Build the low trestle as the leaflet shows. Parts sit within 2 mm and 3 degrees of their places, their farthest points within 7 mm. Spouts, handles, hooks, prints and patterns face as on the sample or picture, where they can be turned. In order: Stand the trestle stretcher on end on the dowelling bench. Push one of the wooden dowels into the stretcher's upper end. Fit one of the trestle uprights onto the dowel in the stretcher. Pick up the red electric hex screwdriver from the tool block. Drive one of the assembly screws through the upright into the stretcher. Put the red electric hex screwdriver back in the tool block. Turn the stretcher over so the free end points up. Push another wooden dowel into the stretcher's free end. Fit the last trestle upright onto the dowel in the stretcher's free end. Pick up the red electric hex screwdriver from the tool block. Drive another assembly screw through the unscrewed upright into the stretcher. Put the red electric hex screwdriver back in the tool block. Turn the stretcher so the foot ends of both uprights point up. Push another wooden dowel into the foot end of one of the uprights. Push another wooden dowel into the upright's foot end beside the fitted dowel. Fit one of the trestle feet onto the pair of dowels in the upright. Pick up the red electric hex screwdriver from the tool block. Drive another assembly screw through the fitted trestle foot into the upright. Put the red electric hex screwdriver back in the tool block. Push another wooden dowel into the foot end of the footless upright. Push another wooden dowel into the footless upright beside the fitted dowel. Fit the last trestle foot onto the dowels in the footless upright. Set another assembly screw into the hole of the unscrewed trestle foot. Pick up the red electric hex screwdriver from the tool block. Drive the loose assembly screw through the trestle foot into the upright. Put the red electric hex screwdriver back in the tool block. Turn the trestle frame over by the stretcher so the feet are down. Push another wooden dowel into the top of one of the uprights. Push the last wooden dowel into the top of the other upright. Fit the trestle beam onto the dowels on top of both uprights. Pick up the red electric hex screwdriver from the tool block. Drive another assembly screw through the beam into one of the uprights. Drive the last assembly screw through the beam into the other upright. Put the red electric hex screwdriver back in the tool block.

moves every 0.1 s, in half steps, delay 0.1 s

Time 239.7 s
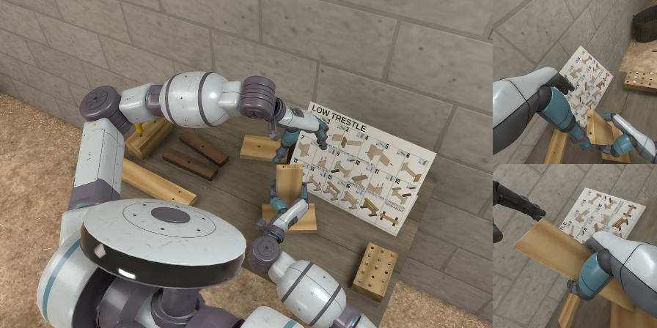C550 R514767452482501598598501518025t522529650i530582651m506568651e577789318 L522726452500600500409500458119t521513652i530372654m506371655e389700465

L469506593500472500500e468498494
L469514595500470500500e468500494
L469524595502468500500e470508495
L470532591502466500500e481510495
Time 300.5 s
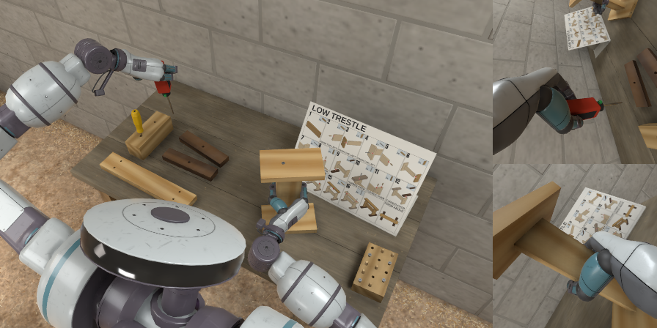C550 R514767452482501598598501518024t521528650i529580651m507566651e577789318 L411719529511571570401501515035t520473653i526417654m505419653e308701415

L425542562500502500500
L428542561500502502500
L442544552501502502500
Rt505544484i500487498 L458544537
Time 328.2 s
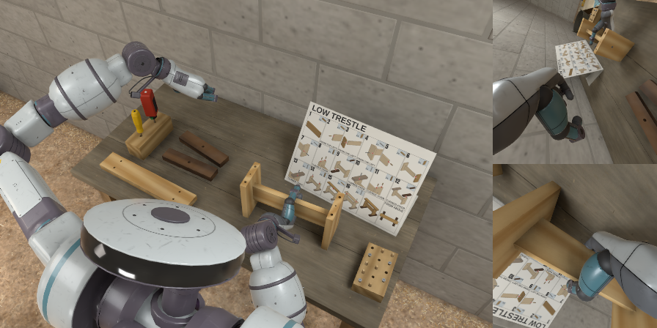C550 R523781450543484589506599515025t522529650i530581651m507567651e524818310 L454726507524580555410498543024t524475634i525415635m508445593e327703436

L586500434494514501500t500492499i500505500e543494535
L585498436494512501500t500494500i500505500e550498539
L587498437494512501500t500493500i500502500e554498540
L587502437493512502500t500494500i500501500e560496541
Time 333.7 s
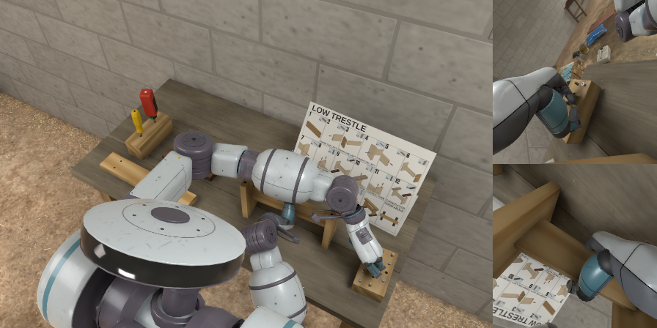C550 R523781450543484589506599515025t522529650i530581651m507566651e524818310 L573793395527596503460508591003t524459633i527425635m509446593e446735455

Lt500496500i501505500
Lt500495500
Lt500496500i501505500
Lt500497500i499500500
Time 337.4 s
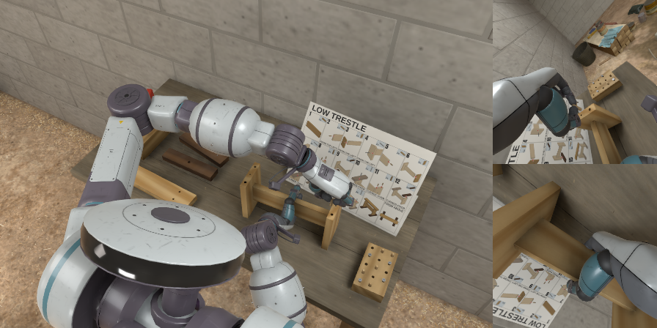C550 R523781450543484589506599515025t522528650i530581651m507566651e524818310 L541748425517596521407509535000t524454633i528431635m509445581e401700466

L430500568502462500500e421494493
L430500568502462500500e426496491
L431500566500464500500e431498488
L431500566501464502500e431498488
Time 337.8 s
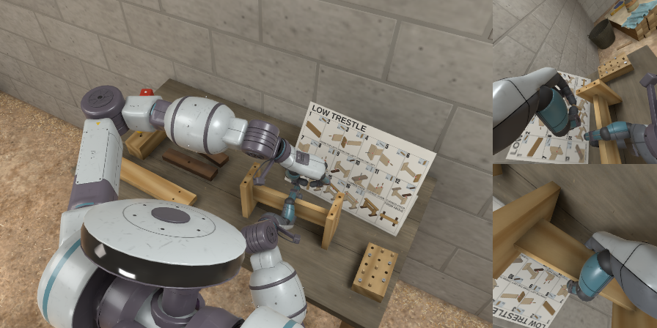C550 R523781450543484589506599515025t521528650i530581651m507566651e524819310 L526748440510596525401509507000t524454633i528431635m509445581e384699464

L431500566501462502500e435500487
L433498566500462500500e440498484
L431500566500462500500e445500483
L430498568501462502500e448502484
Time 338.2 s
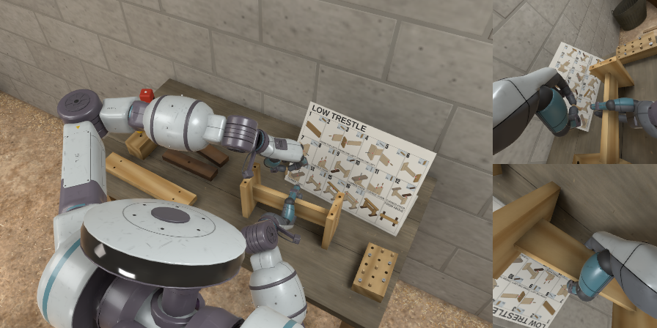C550 R523781450543484589506599515025t521528650i530581651m507566651e524818310 L510747454503596526403509479000t524454633i528431635m509445581e370699460

L430500568501462502500e455502483
L435500565502464500500e453496482
L441504558502468500500
L460514540501478502500
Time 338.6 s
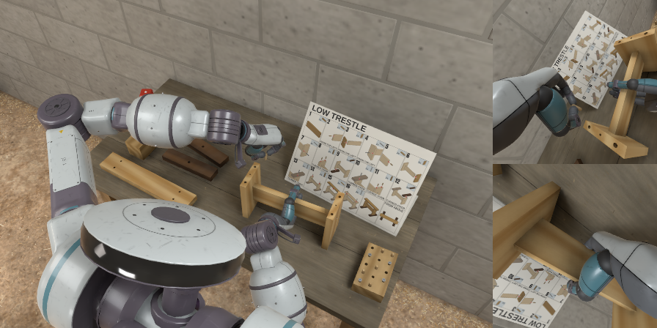C550 R523781450543484589506599515025t521528650i530581651m507566651e524818310 L495748469495596526412509453000t524454633i528431635m509445581e359700457

L481524518500488502500
L496520507
Li500502499
L500500498502500500500t501498499m500500502
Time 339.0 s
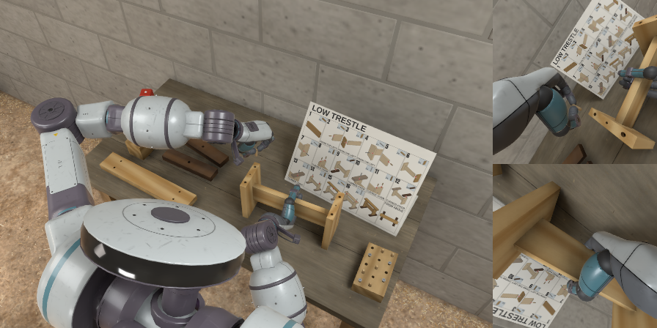C550 R523781450543484589506599515025t521528650i530581651m507566651e524818310 L491751473492596526417508446000t524454633i528431635m509445581e358701456

hold
Lt500498499m500501503
Lt500497499i500503499
Lt500495498i500504498m500500499
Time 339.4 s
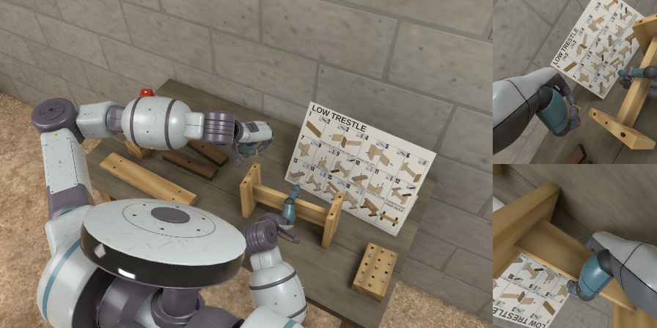C550 R523781450543484589506599515025t521528650i530581651m507566651e524818310 L491751473492596526417508446000t524454633i527431635m509445584e358701456

Lt501495498i501505498m500499497
Lm500500496
Lm500499497
Lm500499498
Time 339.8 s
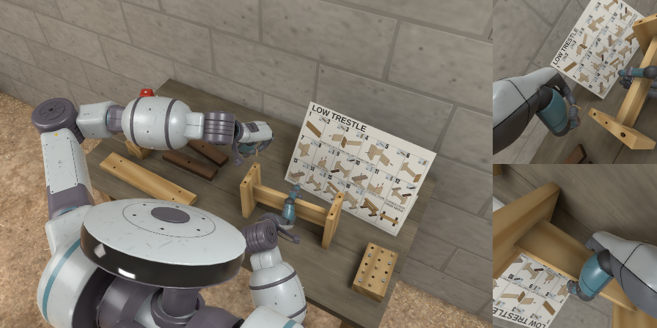C550 R523781450543484589506599515025t521528650i530581651m507566651e524818310 L491751473492596526417508446000t524454633i528431635m509445581e358701456

hold
hold
L495504485
L492510471498500500500
L491516467
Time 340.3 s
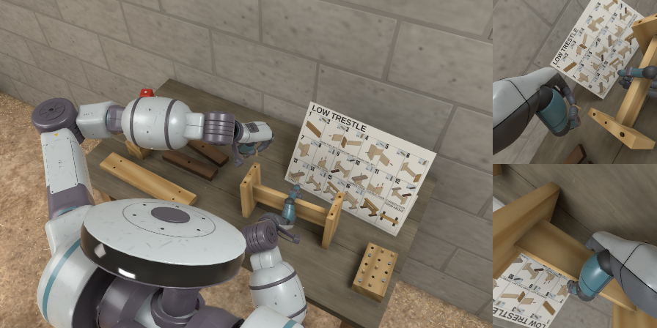C550 R523781450543484589506599515025t521528650i530581651m507566651e524818310 L490752470492596526417508446000t524454633i528431635m509444580e358702456

L492520471499500498500
L495520485
L499516498
L500510500
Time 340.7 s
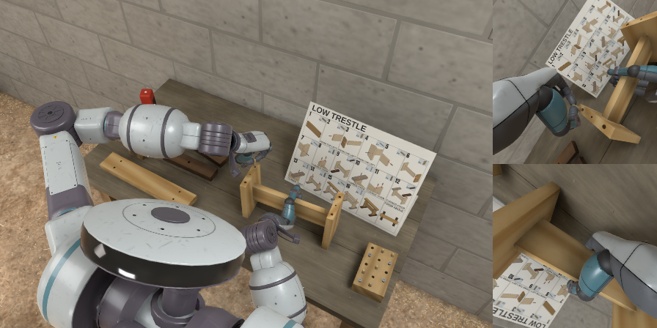C550 R523781450543484589506599515025t521528650i530581651m507566651e524818310 L489756466494597525417509446000t524454633i528431635m509444580e356704455

L500504500
hold
hold
L500502500
L500506500
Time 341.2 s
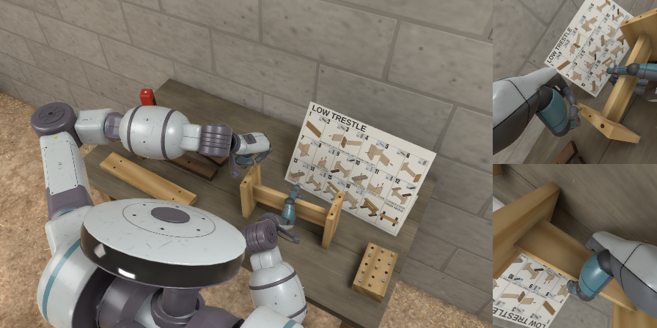C550 R523781450543484589506599515025t521528650i530581651m507566651e524818310 L489757466494597525417509446000t524454633i528431635m509444580e356705455

Rt504543485
hold
hold
L500504500
L500506500e502494500
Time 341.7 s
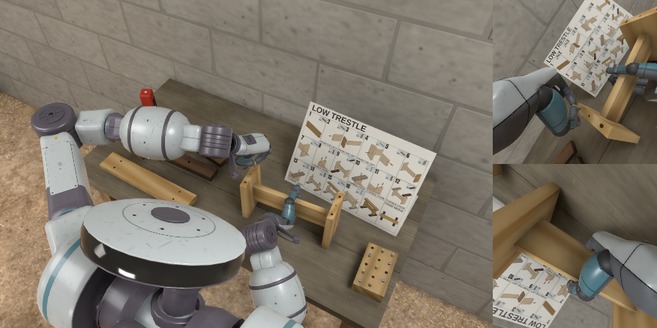C550 R523781450543484589506599515025t521529650i530581651m507566651e524818310 L489757466494597525417509446000t524454633i528431635m509444580e356705455

Lt501495498i501505497m500500499
Lt501494498i501506497
Lt501492497i501507497
Lt501491496i501508496
Lt502491496i502509496
Lt502490495i502510495
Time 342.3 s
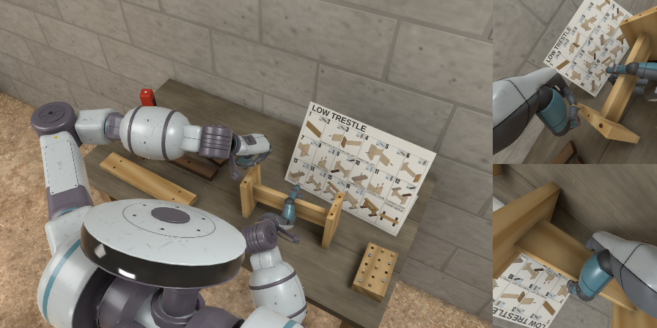C550 R523781450543484589506599515025t521529650i530581651m507566651e524819310 L489758466494597525417509445000t524454633i527431635m509444579e356704455

hold
L500504500
L500506500
hold
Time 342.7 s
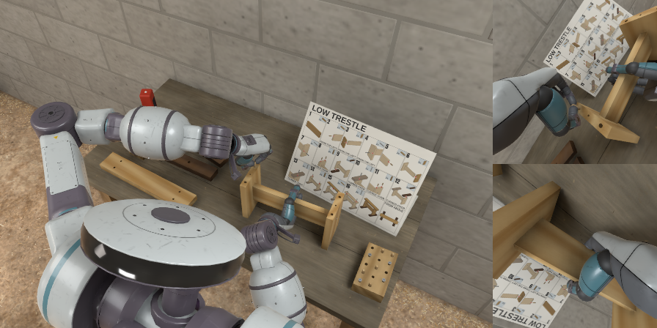C550 R523781450543484589506599515025t521529650i530581651m507566651e524819310 L489758466494597525417509445000t524453633i528432635m509444579e356704455

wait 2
L500500500t501495498i501505498
L500498500t500499500i500501500
Lt500501500i500499500
hold
Lt500501499i500499499
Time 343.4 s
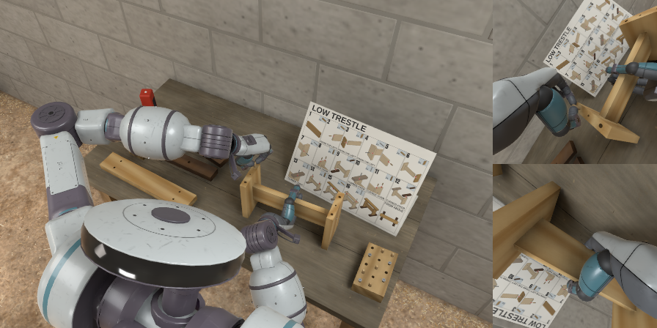C550 R523781450543484589506599515025t521529650i530581651m507566651e524819310 L489758466494597525417509446000t524455633i528430635m509444579e356704455

L500496500t500501499
L500484500t500505500i499495500m500500501
L500472500498500500500t501507500i499492500m500501506
L503478503494500499500t500505500i499494500m500500507
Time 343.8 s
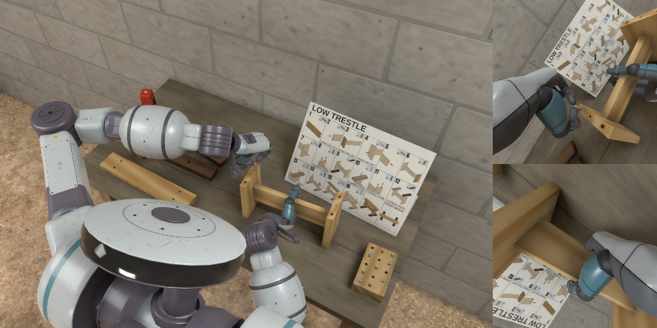C550 R523781450543484589506599515025t521529650i530581651m507566651e524819310 L489754466494597524417508446006t524461633i527424635m509445582e356703455

L507490506488500497500m500500507
L507498506486500497500t500500501m500500507
L507500506486500497500m500501506
L507500506486498497500m500501505
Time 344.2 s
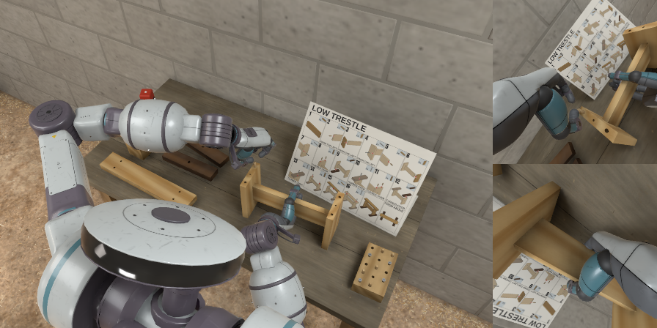C550 R523781450543484589506599515025t522529650i530581651m507566651e524819310 L491754467496599516417505445007t524462633i527422635m509445590e356703455

L507500504484498496500
L507502504484500496500
L505502505486500497500
L505502505489500495500
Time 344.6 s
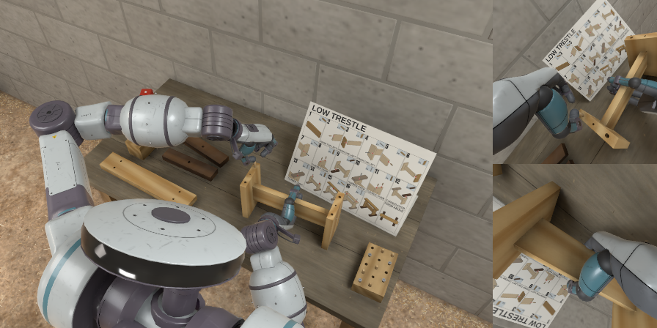C550 R523781450543484589506599515025t522529650i530581651m507566651e524819310 L492754467498600505417501444007t524461633i527422635m509446593e356703455

L505506503491498496500
L504512501494500499500
L502516500
L500516500
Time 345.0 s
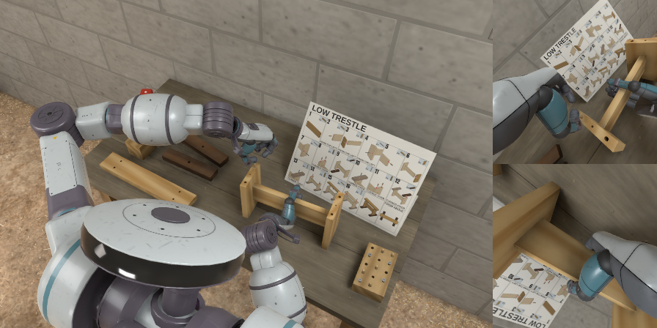C550 R523781450543484589506599515025t522529650i530581651m507566651e524819310 L493756467500600500417500444007t524461633i527422635m509446593e356705455

L498520500e496502499
L498524500e496502499
L500526502
L500528502
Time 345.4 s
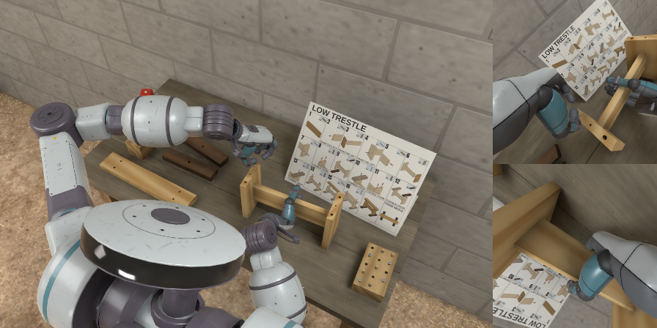C550 R523781450543484589506599515025t522529650i530581651m507566651e524819310 L493758467500600500417500444006t524460631i527422635m509446593e356705455

L500530502t500502503
L500532502
L501536502t500503505
L501536502
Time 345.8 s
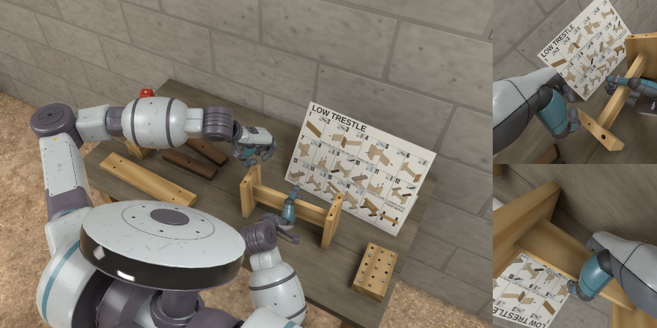C550 R523781450544484589506599515025t522529650i530581651m507567651e524819310 L493759467500600500417500444005t523459629i527422635m509446593e356705455

hold
Lt502504507
Lt502505508
hold
Lt502505509
L501534502t502506509
L501516502t502506509
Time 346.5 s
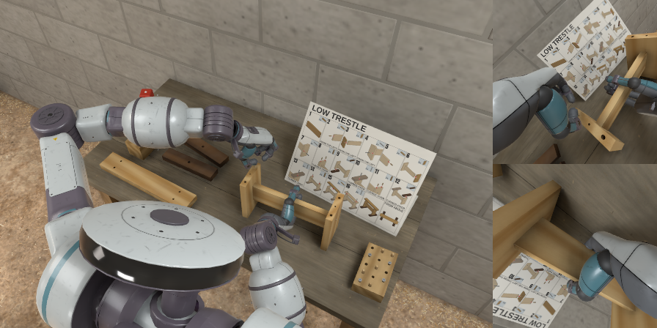C550 R523781450544484588506599515025t522529650i530581651m507567651e524819310 L493759467499600500417499444005t523460631i527422635m509446593e357705456

L501496502t502505506i500501501
L505472497t501500501i500502500
L513450487502504499500t500498497i500503499m500500499e507476504
L542452463504516499500t500493495i501505498m500500497e536474515
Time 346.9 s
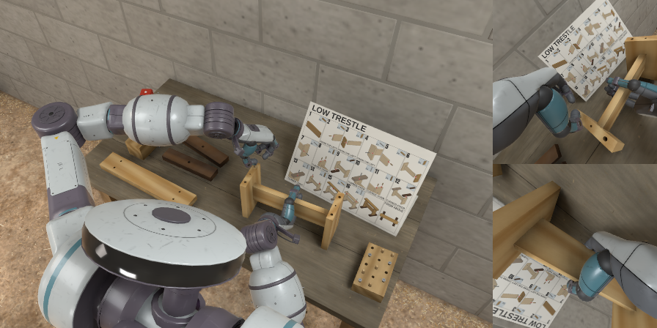C550 R523781451544484589506599514025t522529650i530581651m507566651e524819310 L494754467499600500417499444006t525461635i527424635m509446593e358703456

L568472440506526499500t499498499i500501501m500500501e566484524
L582488431508528502500i500499501e579492529
R502500500498500500500 L582492431508528502500m500500502e586492527
L580496431506530499500e585496522
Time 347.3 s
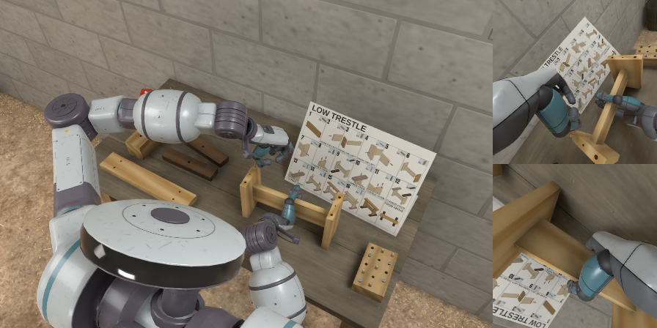C550 R523781450544484589506599515025t522529650i530581651m507566651e524818310 L509748455499600505408501460002t524458633i527425635m509446593e374700462

L581498429505530497500e582500520
L581500429505530497500e585498516
L581500429507530498500
L581500429507530498500
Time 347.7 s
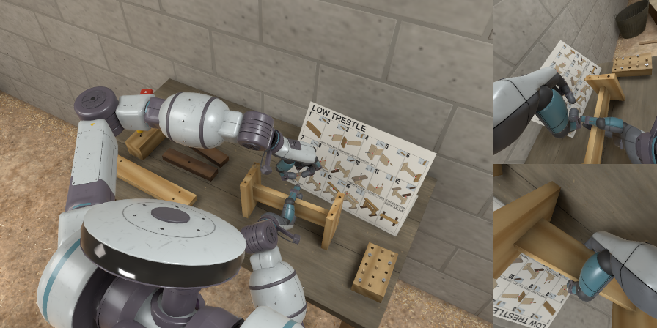C550 R523781450544484589506599515025t522529650i530581651m507567651e524818310 L527748440501600509402503482003t524458633i527425635m509446593e393699465

L578502430506530499500e593500506
L578500430507530498500e592498502
L580500431505528497500e589500499
L580502431505528497500e592500493
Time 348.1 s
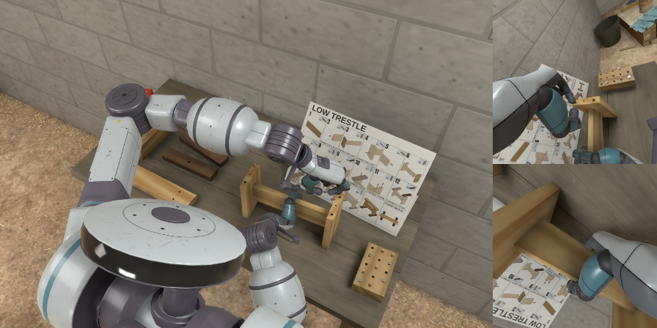C550 R523781450544484589506599515025t522529650i530581651m507566651e524819310 L544748424505599514400504505003t524458633i527425635m509446593e414699466

L578508430505530495500e587502490
L576522432505532495500
L571536437505532495500
L563558445506532493500
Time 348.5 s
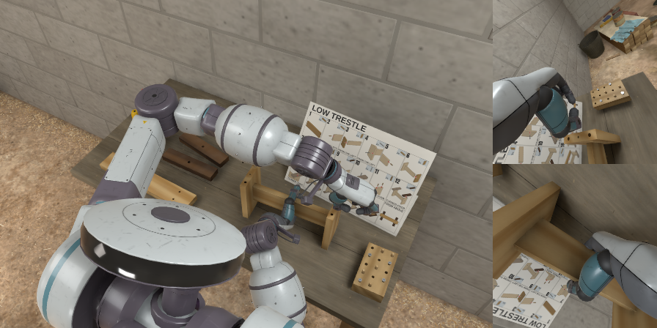C550 R523781450544484589506599515025t522529650i530581651m507566651e524818310 L562751410510598516404505528003t524458633i527425635m509446593e434701463

L557572452504530493500
L550580456503530495500e551550484
L547582460503528495500e547546483
L539584464503524495500e539550483
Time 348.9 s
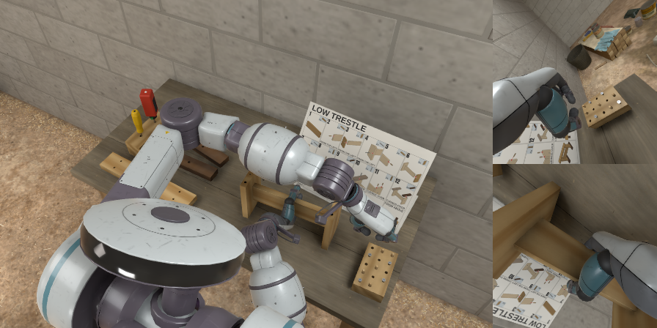C550 R523781450544484589506599515025t522529650i530581651m507566651e524819310 L576769398518597516415507552003t524458633i527425635m509446593e446712459

L529584472503520495500e531550483
L515568487e515540489
L503548497
L500522500
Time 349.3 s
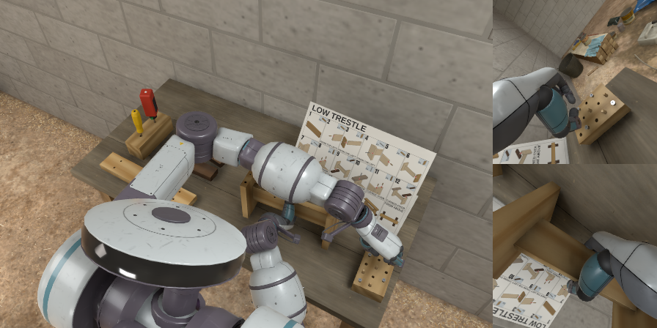C550 R523781450544484589506599515025t522529650i530581651m507566651e524819310 L580783394521596516420508559003t524458633i527425635m509446593e450720456

hold
hold
L498500500
hold
hold
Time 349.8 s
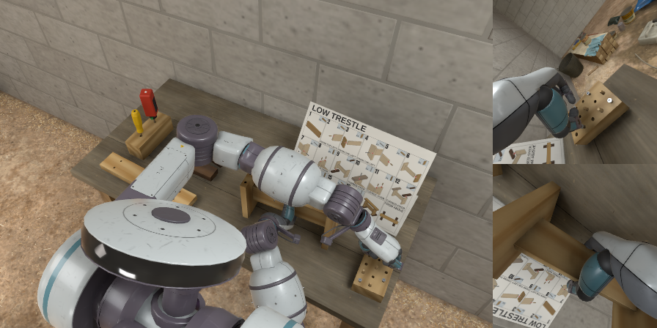C550 R523781450543484589506599515025t522529650i530581651m507566651e524819310 L580785394522596516420508559003t524458633i527425635m509446593e450721456

hold
L498514493
L493530488
L492536490
L497532497
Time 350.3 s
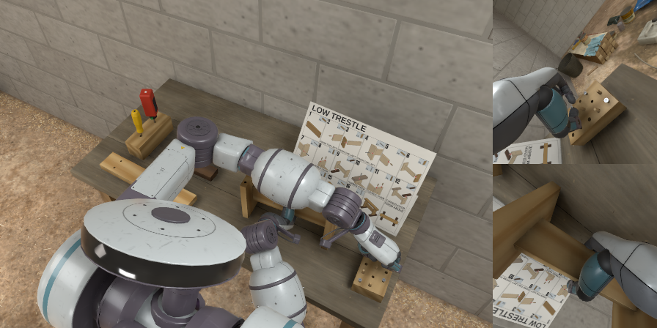C550 R523781450543484589506599515025t522529650i530581651m507566651e524819310 L579789393522596516420508559003t524458633i527425635m509446593e450725456

L500526500
L500518498
hold
hold
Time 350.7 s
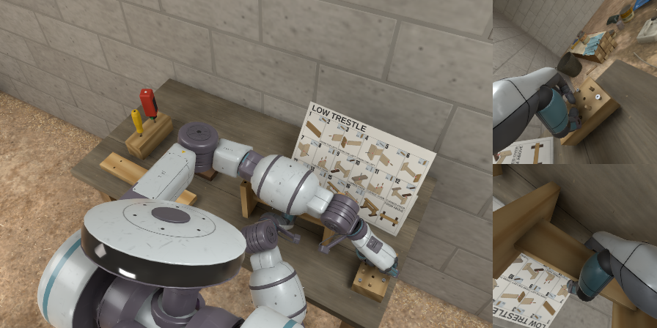C550 R523781450543484589506599515025t522529650i530581651m507566651e524819310 L579793393522596516420508559002t523458633i527425635m509446593e450727455

L500504500
Lt501501500
hold
Lt501501501
Li499500501
L500500500t501501501
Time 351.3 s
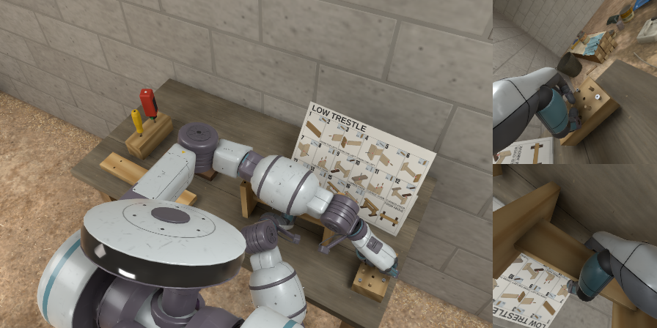C550 R523781450543484589506599515025t522529650i530581651m507566651e524819310 L579794393522596516420508559003t524458633i527425635m509446593e450727455

Lt501499501i500501501
Lt500495500i500504500
L500500498i501505500
Lt500496500i501505500
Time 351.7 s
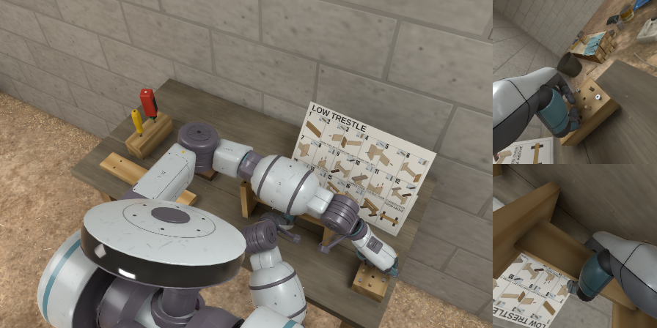C550 R523781450544484589506599515025t522529650i530581651m507566651e524819310 L579793393522596516420508559000t524456633i527427636m509446593e450727455

Lt500497500i501505500
Lt500500499i500501499m500500499
Lt500498498i500503498m500500497
Lt501496497i501504497m500501496
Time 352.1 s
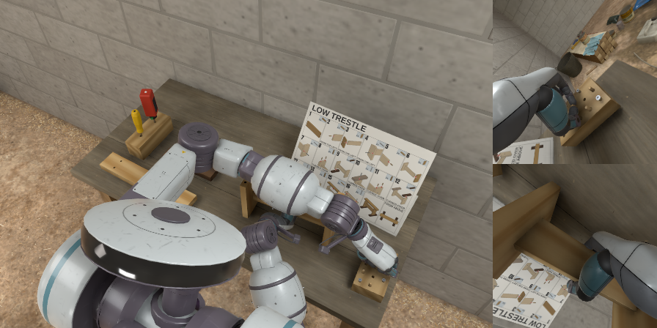C550 R523781450544484589506599515025t522529650i530581651m507566651e524819310 L579793392522596516420508559000t524455633i527430636m509446593e450727455

Lm500500496
Rt505543486i500484496 Lm500500496
L500500500t501498500i500502500m500500496
Li500501500m500500496
